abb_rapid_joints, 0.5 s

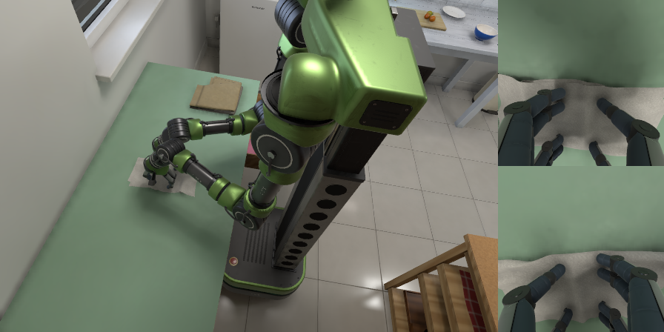R joints -27 0 96 -19 -62 -149, 488 -48 161, -2 0 -100, -100 0 2, 45, tips 0 -32 146, 12 31 147, -12 31 147. L joints -28 0 96 -19 -62 -148, 488 43 162, -2 0 -100, 100 0 -2, 46, tips 0 32 146, 12 -31 146, -12 -31 146. Torso joints 657. Base. Camera 147 617 1190, 1 -58 -82, -98 -15 9
T_ROB_R: MoveAbsJ [-26.9,-0.1,96.5,-18.8,-61.9,-149.5], vmax, fine, tool0;
T_ROB_R: g_MoveTo 45.5;
T_ROB_R: Set_thumb [0.0,-31.8,145.6];
T_ROB_R: Set_index [11.5,30.6,146.9];
T_ROB_R: Set_middle [-11.5,30.9,146.7];
T_ROB_L: MoveAbsJ [-27.6,0.2,96.2,-19.2,-62.2,-148.4], vmax, fine, tool0;
T_ROB_L: g_MoveTo 45.6;
T_ROB_L: Set_thumb [0.0,32.1,145.7];
T_ROB_L: Set_index [11.5,-30.5,146.4];
T_ROB_L: Set_middle [-11.5,-30.7,146.3];
Set_torso [657.4];
Set_base [0.0,0.0,0.0];

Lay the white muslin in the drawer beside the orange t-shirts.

T_ROB_R: MoveAbsJ [-26.9,0.1,95.2,-18.9,-60.9,-149.2], vmax, fine, tool0;
T_ROB_R: g_MoveTo 36.6;
T_ROB_R: Set_thumb [0.0,-25.0,143.8];
T_ROB_R: Set_index [11.5,24.7,145.4];
T_ROB_R: Set_middle [-11.5,25.4,145.2];
T_ROB_L: MoveAbsJ [-27.4,0.5,94.9,-19.2,-61.2,-148.2], vmax, fine, tool0;
T_ROB_L: g_MoveTo 35.1;
T_ROB_L: Set_thumb [0.0,23.1,144.0];
T_ROB_L: Set_index [11.5,-24.5,145.8];
T_ROB_L: Set_middle [-11.5,-24.7,145.8];
Set_base [-0.1,0.1,0.0];
